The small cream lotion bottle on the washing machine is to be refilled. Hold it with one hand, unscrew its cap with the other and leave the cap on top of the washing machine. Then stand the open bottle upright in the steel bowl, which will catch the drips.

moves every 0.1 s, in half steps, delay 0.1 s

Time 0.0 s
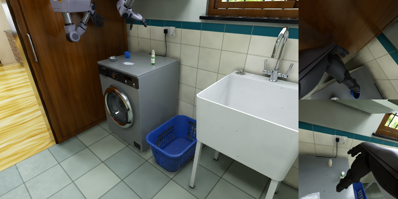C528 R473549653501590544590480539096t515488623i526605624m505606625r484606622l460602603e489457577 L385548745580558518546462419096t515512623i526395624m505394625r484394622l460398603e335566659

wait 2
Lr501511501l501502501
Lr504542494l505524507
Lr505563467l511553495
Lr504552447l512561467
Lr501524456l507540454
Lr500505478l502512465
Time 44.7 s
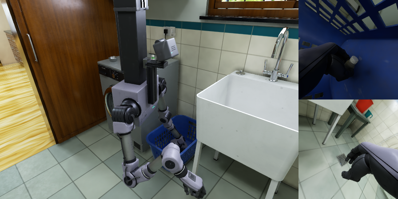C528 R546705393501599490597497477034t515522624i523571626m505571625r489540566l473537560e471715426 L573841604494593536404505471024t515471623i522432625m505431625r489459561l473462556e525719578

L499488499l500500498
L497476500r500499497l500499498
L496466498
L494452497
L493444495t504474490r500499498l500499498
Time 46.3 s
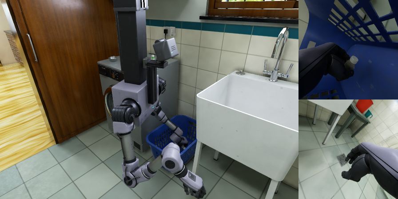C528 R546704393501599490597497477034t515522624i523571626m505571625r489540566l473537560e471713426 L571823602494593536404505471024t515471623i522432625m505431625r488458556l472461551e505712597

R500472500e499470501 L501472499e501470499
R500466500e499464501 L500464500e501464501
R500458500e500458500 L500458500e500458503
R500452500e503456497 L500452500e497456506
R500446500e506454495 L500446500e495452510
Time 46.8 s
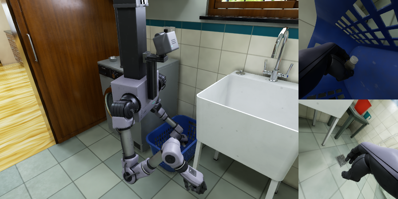C528 R546695393501599490597497477034t515522624i523571626m505571625r489540566l473537560e471704426 L571814602494593536404505471024t515471623i522432625m505431625r488458556l472461551e505702597

R500450500e504456496 L500450500e498454507
R500456500e500458500 L500458500e501456501
R500458500e500458500 L501458501e501458501
R500458500e500458500 L500456500e500456503
R500460500e499460501 L500460500e501458499
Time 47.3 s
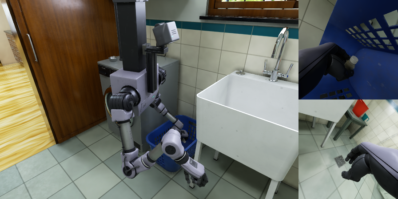C528 R546682393501599490597497476034t515522624i523571626m505571625r489540566l473537560e472692425 L571801602494593536404505471024t515471623i522432625m505431625r488458556l472461551e504691598

R500460500e500458503 L500460500e501458499
R500458500e501458501 L500458500e501458501
R500458500e500458500 L500458500e501458501
R500458500e500458500 L500458500e500458503
R500458500e500458500 L500456500e501458501
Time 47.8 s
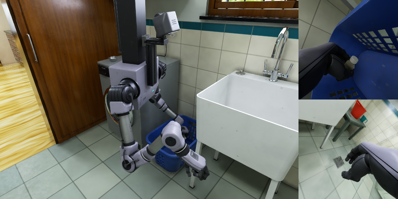C528 R546671393501599490597497477034t515522624i523571626m505571625r489540566l473537560e472681425 L571791602494593536404505471024t515471623i522432625m505431625r488458556l472461551e504679598

R500460500e501458501 L500458500e500458500
R500460500e500458503 L500460500e501458499
R500460500e499458501 L500460500e501460499
R500456500e501458499 L500456500e500456503
R500456500e501456499 L500456500e500456503
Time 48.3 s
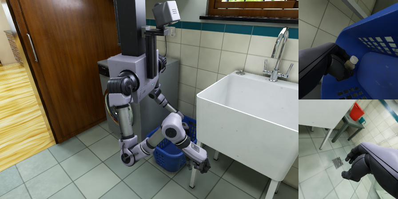C528 R546661393501599490597497477034t515522624i523571626m505571625r489540566l473537560e472670425 L571779602494593536405505471024t515471623i522432625m505431625r488458556l472461551e504668598

R500458500e500458500 L500458500e501458501
R500460500e500458500 L500460500e501458499
R500458500e500458500 L500458500e501456499
R500460500e500458503 L500460500e501458499
R500456500e501456501 L501454499e500456503
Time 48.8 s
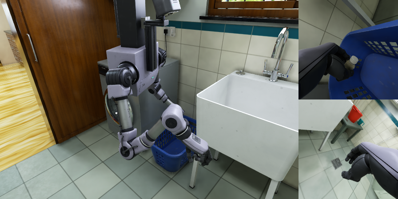C528 R546649393501599490597497477034t515522624i523571626m505571625r489540566l473537560e472659425 L571768602494593536405505471024t515471623i522432625m505431625r488458556l472461551e504657598

R500458500e500458500 L501456499e501458501
R500458500e500458500 L500460500e501458501
R500458500e500458500 L500458500e501458501
R500458500e500458500 L500458500e501456501
R500458500e500458500 L501458501e501458501
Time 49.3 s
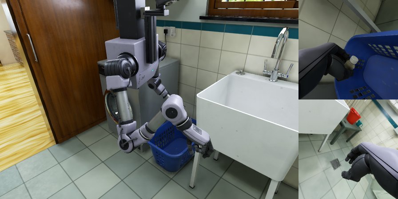C528 R546638393501599490597497477034t515522624i523571626m505571625r489540566l473537560e472648425 L571757602494593536404505471024t515471623i522432625m505431625r488458556l472461551e504646598

R500460500e499458501 L500460500e500458500
R500458500e501458501 L500458500e500458500
R500460500e501458501 L500458500t502474491m500515494r500499500l500499499e500458500
R500458500e500458500 L500458500e501456501
R500458500e500458500 L500456500e500456503
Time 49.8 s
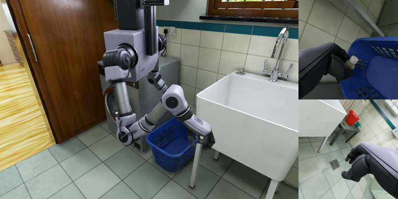C528 R546628393500599490597497477034t515522624i523571626m505571625r489540566l473537560e472639425 L571747602494593536405505471024t515471623i522432625m505432625r488457556l472461551e504638598

R500458500e500458500 L500458500e500458500
R500458500e500458500 L500458500e501458501
R500458500e500458500 L500458500e500458500
R500458500e500458500 L500458500e500458500
R500460500e500458500 L500460500e501458499
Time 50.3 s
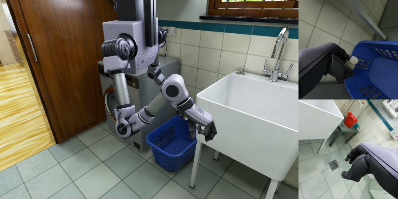C528 R546616393501599490597497477034t515522624i523571626m505571625r489540566l473537560e472626425 L571735602494593536404505471024t514471624i522433625m505432625r488457556l472460550e504624598

R500460500e499458501 L500460500e501458499
R500464500e496458504 L500464500e504460496
R500472500e495462507 L500470500t504473490e506464492
R500478500e497472506 L500476500e504472496
R500484500e499482501 L500484500e501482499
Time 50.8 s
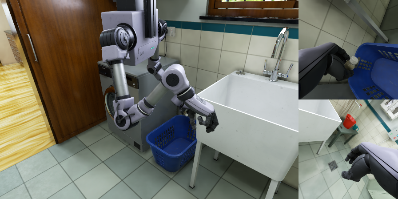C528 R546607393500599490597497477034t515522624i523571626m505571625r489540566l473537560e471616426 L571726602494593536404505471024t514471624i522433625m505432625r488457556l472460550e505615597

R500490500e501492499 L500490500e500490500
hold
hold
hold
L489486497505502493500
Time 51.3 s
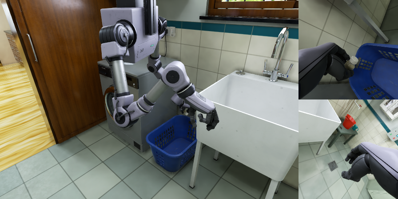C528 R546606393501599490597497477034t515522624i523571626m505571625r489540566l473537560e471615426 L571725602494593536405505471024t514471624i522433625m505432625r488457556l472460550e505614597

L479472492508506482500
L474452483510508469500
L481432476512508460500
L496410469508508452500
L508394461503510446500
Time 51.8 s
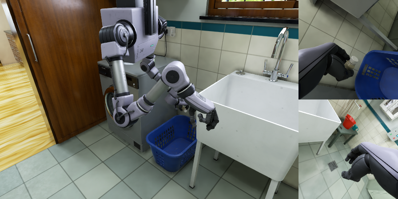C528 R546606393501599490597497477034t515522624i523571626m505571625r489540566l473537560e471615426 L568710597522588542409534478024t514471624i522433625m505432625r488457556l472460550e488611595

L515388457497512446500
L518388454495512450500
L522386450493514453500
L524386449490514456500
L525388450488516457500
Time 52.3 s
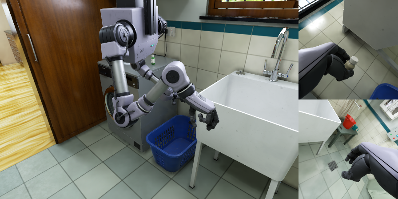C528 R546606393501599490597497477034t515522624i523571626m505571625r489540566l473537560e471615426 L574680585562572532429568484024t514471624i522433625m505432625r488457556l472460550e471606592

L525388450488516460500
L523388447488518463500
L525386445488520463500
L524388443486522467500t505473490
L526390442485524468500
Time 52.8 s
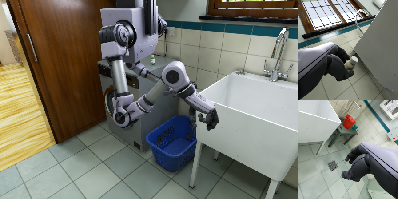C528 R546606393501599490597497477034t515522624i523571626m505571625r489540566l473537560e471615426 L581650570585551513451586484024t515471624i522433625m505432625r488457556l472460550e463603587

L526390439485526471500
L524394438487528474500
L528396432486530478500
L531402427484534482500
L537410421485536489500
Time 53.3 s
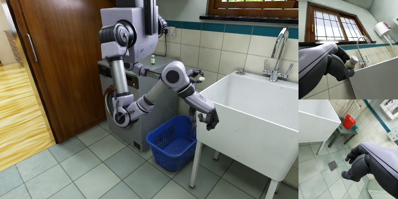C528 R546606393501599490597497477034t515522624i523571626m505571625r489540566l473537560e471615426 L588622552593532484466592482024t516471624i522433625m505432624r488457556l472460550e461604580

L543418416485538495500
L539440424487532501500
L536462435491528505500
L531474442493526507500
L533478441492526510500t502473489e540528464
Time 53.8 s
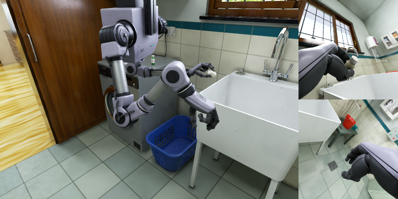C528 R546605393501599490597497477034t515522624i523571626m505571625r489540566l473537560e471615426 L596607532585530456460590483024t516471624i522433625m505432624r488457556l472460550e469611573

L539486433492526515500
L540494428492528521500
L540492428492528521500
L542494424493530522500
L544498409493534525500
